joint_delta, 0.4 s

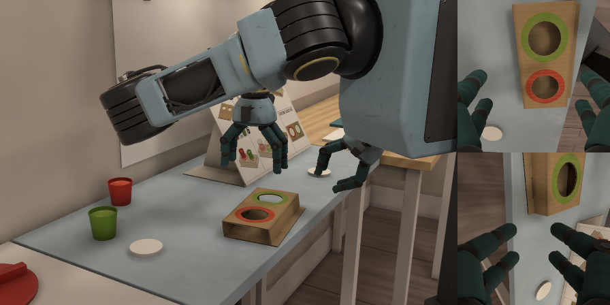R joints 53 47 -95 142 15 -72 64, 336 -31 943, 49 37 -79, 63 47 62, 35, tips 18 -26 131, 19 26 131, -19 25 131, -19 -25 131. L joints 54 44 -62 124 70 -104 108, 376 137 989, -1 -1 -100, -80 -60 1, 99, tips 19 58 131, 19 -58 131, -19 -57 131, -19 58 131. Torso joints 772. Base. Camera -490 626 1307, 86 -43 -29, -45 -90 0

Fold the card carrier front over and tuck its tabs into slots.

R500500500500500500500491t500505500i500496500m500495500r500505500 L463489464498441530532512t500507500i500493500m500493500r500506500 B500500500
